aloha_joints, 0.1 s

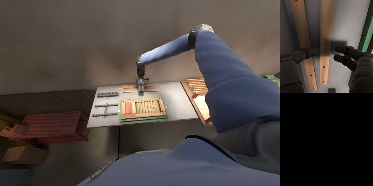R joints 93 29 -126 87 -55 4 -18, 818 -222 39, 0 0 -100, -97 23 0, 44, tips 0 -34 159, 15 33 160, -15 33 160. Torso joints 929. Base. Head -15 50. Camera 133 -26 839, 61 -16 -78, -26 -97 0
[1.625, 0.511, -2.204, 1.521, -0.968, 0.069, -0.319, 0.29, 0.000, -0.034, 0.159, 0.015, 0.033, 0.160, -0.015, 0.033, 0.160, 0.929, 0.000, 0.000, 0.000, -0.264, 0.881]

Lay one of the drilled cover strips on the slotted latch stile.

[1.612, 0.506, -2.205, 1.510, -0.961, 0.064, -0.323, 0.29, 0.000, -0.034, 0.159, 0.015, 0.032, 0.160, -0.015, 0.033, 0.160, 0.929, 0.000, 0.000, 0.000, -0.263, 0.881]
